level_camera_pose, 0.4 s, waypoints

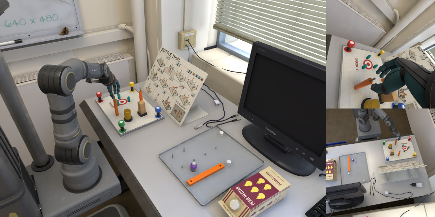R -254 657 1010, 0 100 0, 28 0 96, 27, tips 12 20 105, 20 59 106, 5 59 105. Base. Camera 1541, -1 60 80, 100 1 0
R437664502500600500528500596027t500500500i500500500m500500500 B500500500

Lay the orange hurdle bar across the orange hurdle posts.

R454660495500600500555500584034t500496500i500503500m500503500
